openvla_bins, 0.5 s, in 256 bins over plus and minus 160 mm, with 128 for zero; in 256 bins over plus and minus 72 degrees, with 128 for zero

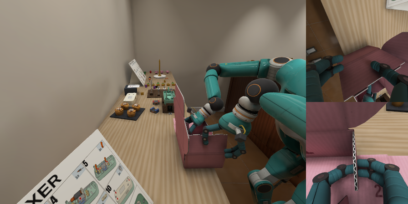R 158 164 774, -71 66 27, -2 -40 92, 0, tips 0 -8 129, 12 6 130, -12 7 129. L 224 164 491, -30 82 49, -88 -43 19, 59, tips 0 39 138, 12 -38 138, -12 -37 138. Base. Camera 479, -3 -92 -40

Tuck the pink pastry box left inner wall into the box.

128 128 128 128 128 128 0 128 128 128 128 128 128 128 128 128 120 129 139 125 169 160 120 128 128 128 128 128 128 128 128 128 128 128 128
